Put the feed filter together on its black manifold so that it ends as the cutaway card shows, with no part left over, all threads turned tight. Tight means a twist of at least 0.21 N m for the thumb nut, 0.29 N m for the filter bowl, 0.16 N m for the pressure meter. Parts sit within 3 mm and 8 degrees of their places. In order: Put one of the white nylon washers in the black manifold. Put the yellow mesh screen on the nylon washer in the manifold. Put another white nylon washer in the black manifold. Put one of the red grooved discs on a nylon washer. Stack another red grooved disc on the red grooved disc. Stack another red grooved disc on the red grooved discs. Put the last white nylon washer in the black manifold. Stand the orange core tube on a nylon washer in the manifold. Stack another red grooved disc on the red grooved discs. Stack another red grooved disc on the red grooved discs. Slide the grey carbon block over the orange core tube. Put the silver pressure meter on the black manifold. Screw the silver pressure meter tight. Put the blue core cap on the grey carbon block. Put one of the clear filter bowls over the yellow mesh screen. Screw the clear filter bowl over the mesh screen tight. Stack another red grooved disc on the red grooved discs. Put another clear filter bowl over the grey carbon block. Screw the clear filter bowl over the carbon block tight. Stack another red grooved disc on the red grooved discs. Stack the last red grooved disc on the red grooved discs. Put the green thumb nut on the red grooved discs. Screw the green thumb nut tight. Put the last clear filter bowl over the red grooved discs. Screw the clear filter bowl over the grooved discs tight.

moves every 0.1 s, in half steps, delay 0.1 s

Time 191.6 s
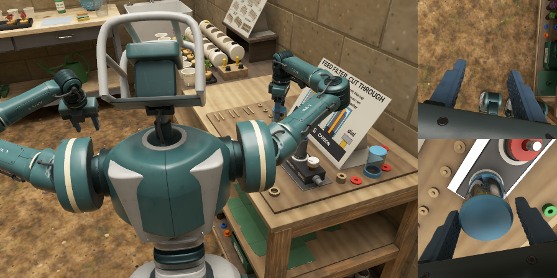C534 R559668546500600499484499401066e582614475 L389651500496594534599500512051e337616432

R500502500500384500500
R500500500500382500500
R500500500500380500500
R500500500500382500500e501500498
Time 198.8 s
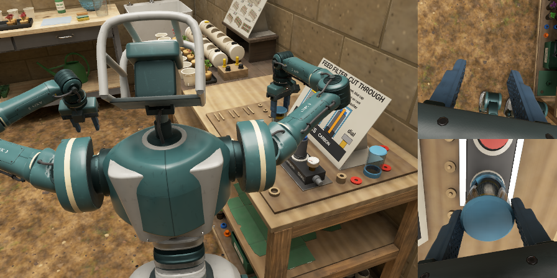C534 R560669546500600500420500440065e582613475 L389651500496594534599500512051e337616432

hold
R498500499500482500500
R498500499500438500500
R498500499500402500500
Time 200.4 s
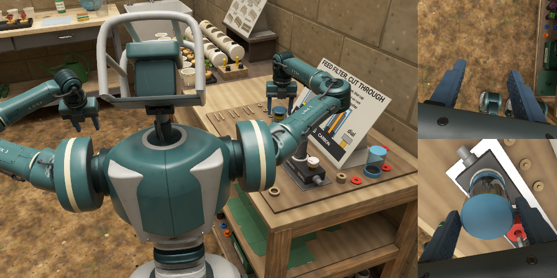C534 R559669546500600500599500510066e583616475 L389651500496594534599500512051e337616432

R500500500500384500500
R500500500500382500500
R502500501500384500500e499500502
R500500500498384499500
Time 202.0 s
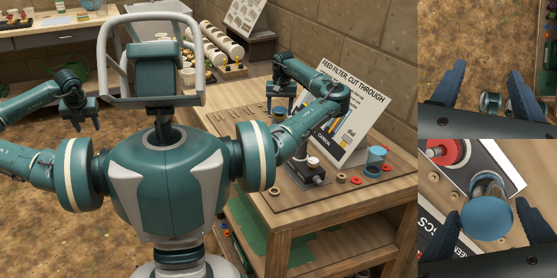C534 R559669546500600500401500516066e583619475 L389651500496594534599500512051e337616432

hold
hold
hold
hold
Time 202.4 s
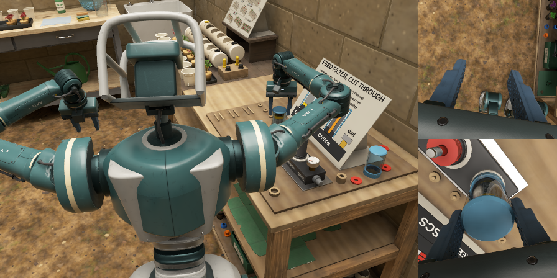C534 R559669546500600500401500517056e583619475 L389651500496594534599500512051e337616432

hold
R500500500500546500500e499494502
R500500500500594500500
R500500500500614500500
R500500500500616500500
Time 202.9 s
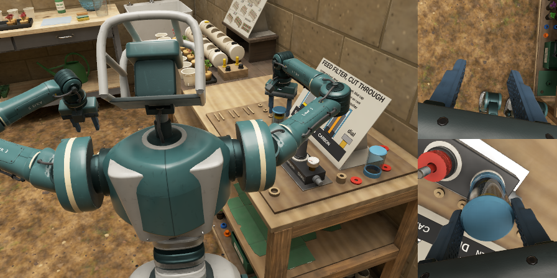C534 R559669546500600500430500572056e583619475 L389651500496594534599500512051e337616432

R500500500500616500500e499492497
R500500500500616500500
R500500500500618500500
R500500500500616500500
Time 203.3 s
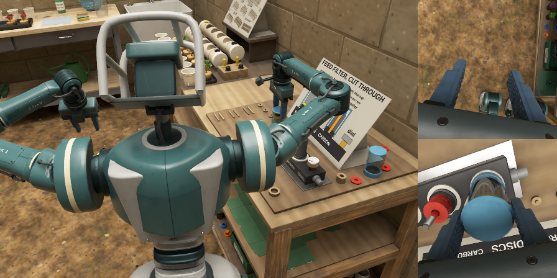C534 R559669547500600500507500600056e583618475 L389651500496594534599500512051e337616432

R501500498500616500500
R501500498500616500500e500490496
R499500497500616500500
R499500497500616500500
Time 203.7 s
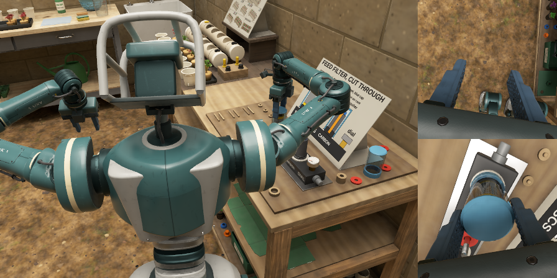C534 R559669547500600500572500569056e583616475 L389651500496594534599500512051e337616432

R499500497500616500500
R499500497500616500500
R499500497500616500500
R499500497500616500500e499490497
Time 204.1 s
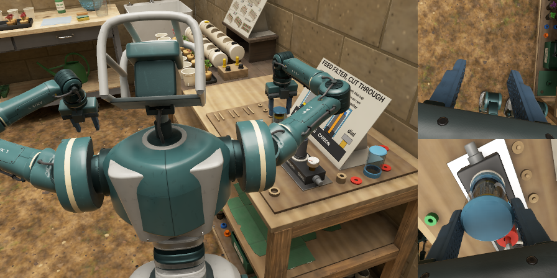C534 R559669547500600500600500492056e583617475 L389651501496594534599500512051e337616432

R498500496500616500500
R498500496500614500500
R498500496500614500500
R498500496500618500500
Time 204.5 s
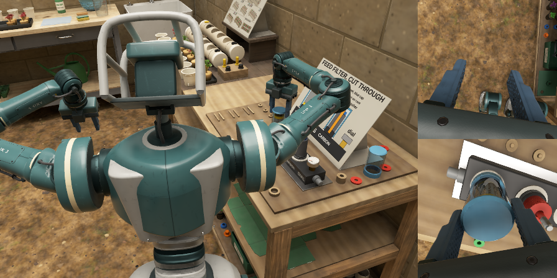C534 R560669547500600500561500421056e583615475 L389651501496594534599500512051e337616432

R498500496500616500500
R497500498500616500500e497490501
R497500498500616500500
R497500498500618500500
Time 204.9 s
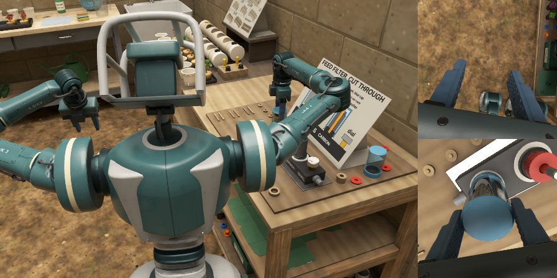C534 R560669547500600500481500402056e583614475 L389651500496594534599500512051e337616432

R497500498500616500500
R497500498500608500500
R497500498500568500500
R497500498500526500500
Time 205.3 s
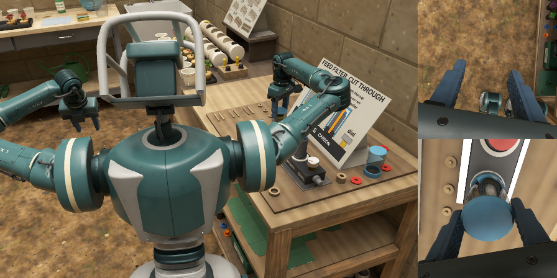C534 R560669546500600500422500438056e582614475 L389651500496594534599500512051e337616432

hold
hold
R500500500500500500500
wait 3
R498500499500500500510
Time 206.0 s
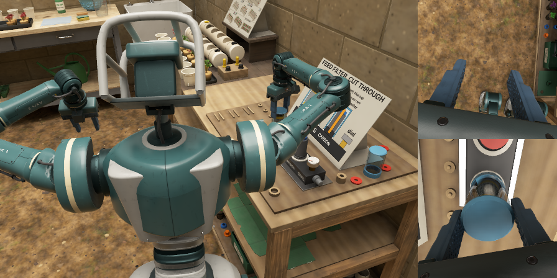C534 R560669546500600500420500440056e582614475 L389651500496594534599500512051e337616432

hold
R500500500
hold
R500500500500496500500
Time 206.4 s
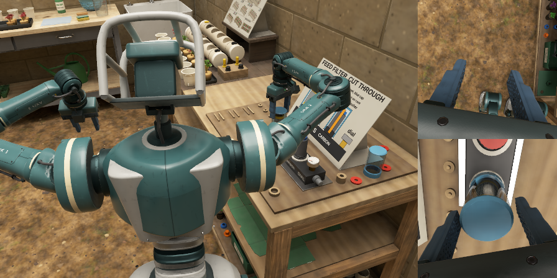C534 R559669546500600500420500440066e582614475 L389651500496594534599500512051e337616432

R500500500500460500500
R498500499500416500500
R498500499500392500500
R499500502500386500500
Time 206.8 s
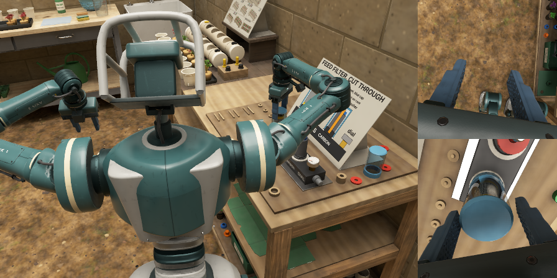C534 R559669546500600500468500405066e583615475 L389651500496594534599500512051e337616432

R499500502500382500500
R500500500500382500500e500500500
R500500500500384500500
R500500500500384500500
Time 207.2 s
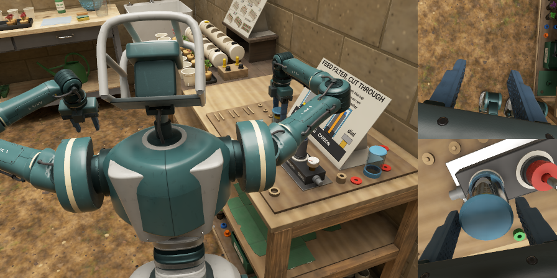C534 R559669546500600500540500408066e583616475 L389651500496594534599500512051e337616432

R500500500501382498500
R500500500501384498500
R500500500500382500500e500500500
R500500500500384500500
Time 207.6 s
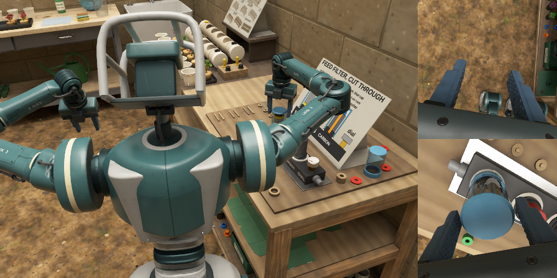C534 R559670546500600500595500470066e583617475 L389651500496594534599500512051e337616432

R500498500500384500500
R500500500500382500500
R502500501500384500500
R500500500500384500500e500498500
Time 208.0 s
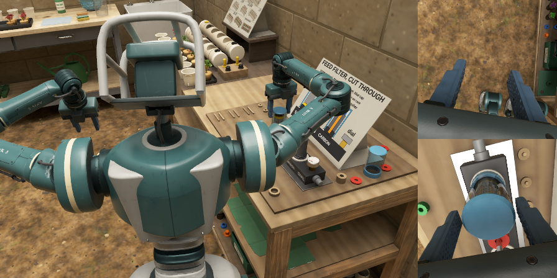C534 R559669546500600500580500560066e583618475 L389651500496594534599500512051e337616432

R500500500500384500500
R500500500500384500500
R500502500498384499500
R500500500500382500500
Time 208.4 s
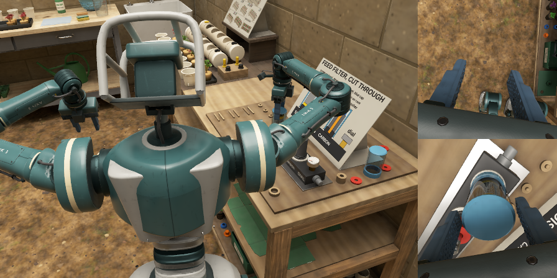C534 R559670546500600500518500598066e583618475 L389651500496594534599500512051e337616432

R500498500500384500500
R501500498500384500500e500498500
R500500500500384500500
R499500502500386500500
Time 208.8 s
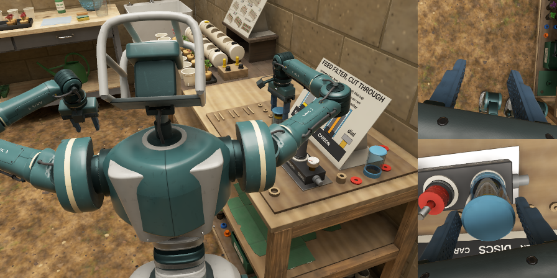C534 R559669546499600500439500579066e583619475 L389651500496594534599500512051e337616432

R500502500500420500500
R500500500500466500500
hold
hold
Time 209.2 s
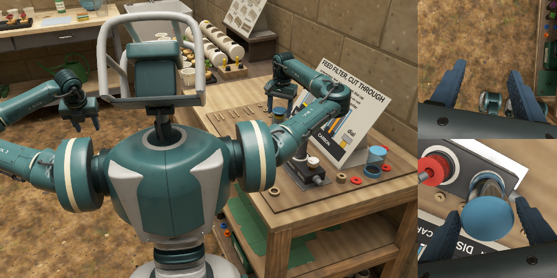C534 R559669546499600500415500553066e583619475 L389651500496594534599500512051e337616432

R500500500500500500483
hold
hold
hold
hold
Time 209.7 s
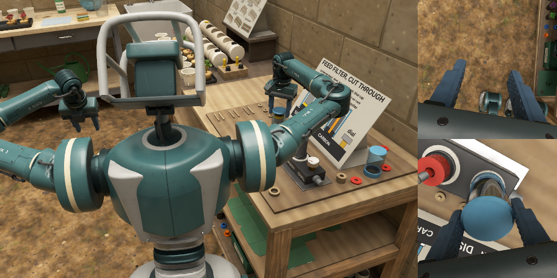C534 R559669546499600500415500553056e583619475 L389651500496594534599500512051e337616432

R500500500500502500492
hold
hold
R500500500500548500500
R500500500500596500500
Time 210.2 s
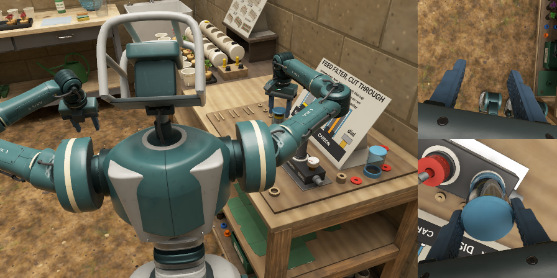C534 R559669546499600500417500556056e583619475 L389651500496594534599500512051e337616432

R500500500500618500500e499490497
R500500500500620500500
R500500500500622500500
R501500498500622500500
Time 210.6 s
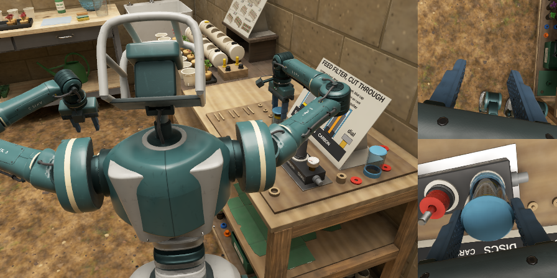C534 R559669547500600500498500600056e583618475 L389651500496594534599500512051e337616432

R501500498500620500500
R501500498500622500500
R501500498500622500500e499490497
R499500497500622500500
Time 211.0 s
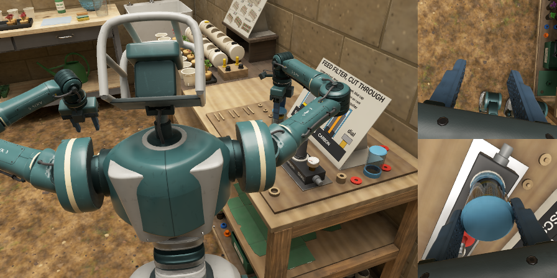C534 R559670547500600500567500574056e583618475 L389651501496594534599500512051e337616432

R499500497500622500500
R500500496500620500500
R500500496500620500500
R499502494500620500500
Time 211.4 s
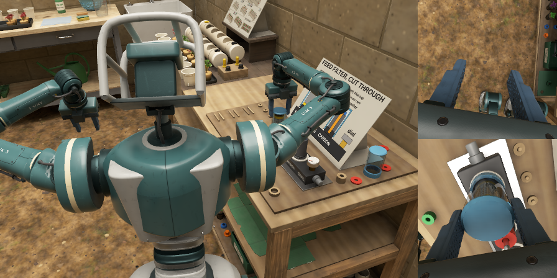C534 R559670547500600500600500496056e583617475 L389651501496594534599500512051e337616432

R498502496500622500500e499490497
R498502496500622500500
R498502496500620500500
R496502495500618500500
